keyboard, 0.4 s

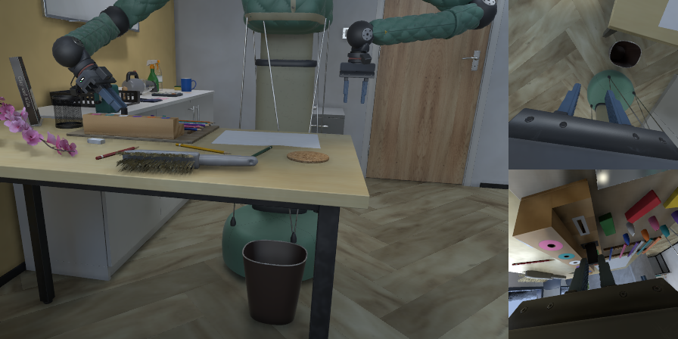R -389 135 1118, 69 71 -13, 18 0 98, 19. L 344 116 1316, 0 100 0, -98 0 18, 46. Base. Camera 958, 1 27 96, 100 -2 0

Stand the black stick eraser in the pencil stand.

R> f2 s1 x18
